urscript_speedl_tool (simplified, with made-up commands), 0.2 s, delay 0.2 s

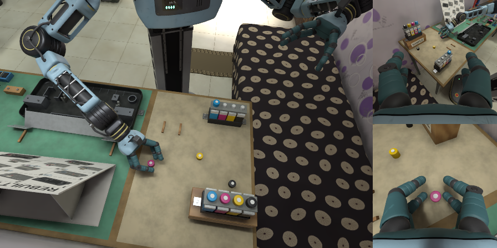R -92 648 230, 64 65 -42, -55 0 -84, 31, tips 19 -24 131, 19 23 131, -19 24 131, -19 -24 130. L 357 388 488, -72 41 -55, -61 -1 79, 112, tips 19 66 131, 19 -66 131, -19 -66 131, -19 66 131. Base. Camera 679, 3 86 51, 100 -3 0

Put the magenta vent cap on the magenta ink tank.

right: speedl(in_tool([0.000, 0.000, 0.000, 0.00, 0.00, 0.00]), a=5)
right: rq_move(202)
right: set_thumb([0.000, 0.024, -0.001])
right: set_index([0.000, -0.022, 0.000])
right: set_middle([0.000, -0.028, 0.002])
right: set_ring([0.000, 0.028, 0.003])
left: speedl(in_tool([0.000, 0.000, 0.000, 0.00, 0.00, 0.00]), a=5)
left: rq_move(0)
left: set_thumb([0.000, 0.000, 0.000])
left: set_index([0.000, 0.000, 0.000])
left: set_middle([0.000, 0.000, 0.000])
left: set_ring([0.000, 0.000, 0.000])
set_base([0.000, 0.000, 0.00])
